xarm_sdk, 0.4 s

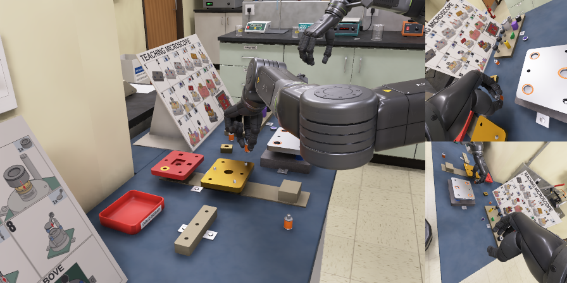R 415 -302 202, 0 1 -100, 71 71 0, 35, tips 15 22 124, 21 72 125, 4 73 125, -13 73 122, -27 75 109. L 521 79 60, 0 0 -100, -71 71 0, 9, tips 15 -34 124, 24 -57 125, 6 -58 125, -10 -41 62, -21 -40 56. Base. Camera 265 906 439, 36 -84 -40, -92 -38 -2
right.set_servo_cartesian([415.2, -302.0, 202.1, 179.8, -0.2, 135.1])
right.set_gripper_position(314)
right.move_thumb(15.0, 21.7, 124.1)
right.move_index(21.1, 71.7, 124.9)
right.move_middle(3.9, 72.6, 125.0)
right.move_ring(-12.5, 72.7, 121.5)
right.move_little(-27.4, 74.9, 109.3)
left.set_servo_cartesian([521.1, 79.3, 60.2, 180.0, 0.1, -135.2])
left.set_gripper_position(79)
left.move_thumb(15.2, -33.6, 124.0)
left.move_index(24.3, -57.4, 125.1)
left.move_middle(5.9, -57.6, 124.9)
left.move_ring(-9.7, -41.2, 61.8)
left.move_little(-21.3, -40.0, 56.0)
base.move(0.0, 0.0, 0.0)

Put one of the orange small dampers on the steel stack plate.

right.set_servo_cartesian([414.7, -302.2, 202.2, 179.7, -0.2, 135.1])
right.move_thumb(15.1, 21.6, 124.1)
right.move_index(21.1, 71.0, 124.9)
right.move_middle(3.9, 72.7, 125.0)
right.move_ring(-12.5, 72.2, 121.1)
right.move_little(-27.2, 74.9, 109.4)
left.set_servo_cartesian([470.8, 51.6, 92.7, 179.9, -0.1, -135.2])
left.set_gripper_position(0)
left.move_thumb(14.9, -37.3, 123.5)
left.move_index(23.8, -56.2, 124.8)
left.move_middle(5.9, -57.1, 125.1)
left.move_ring(-9.7, -41.3, 61.5)
left.move_little(-20.8, -39.5, 56.4)
base.move(0.0, -0.1, 0.0)
